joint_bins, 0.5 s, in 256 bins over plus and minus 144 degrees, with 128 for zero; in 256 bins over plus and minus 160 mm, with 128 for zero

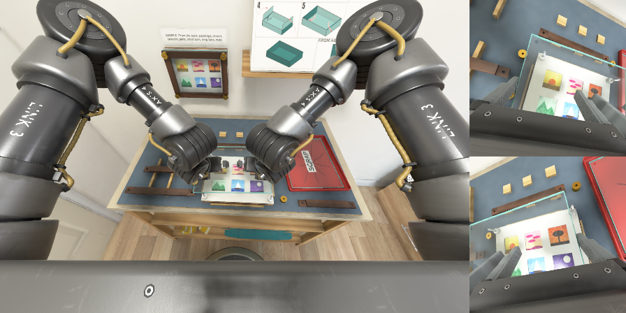R joints 108 0 -123 134 -71 -38 46, 454 -73 106, 54 11 -83, -1 -99 -14, 110. L joints 108 2 -124 135 -69 -39 44, 454 89 106, 54 -12 -83, 0 -99 14, 110. Torso joints 707. Base. Head 0 53. Camera 126 1 595, 61 0 -80, 0 -100 0

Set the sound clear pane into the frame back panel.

128 128 128 128 128 128 128 253 128 128 128 128 128 128 128 253 128 124 128 126 128 128
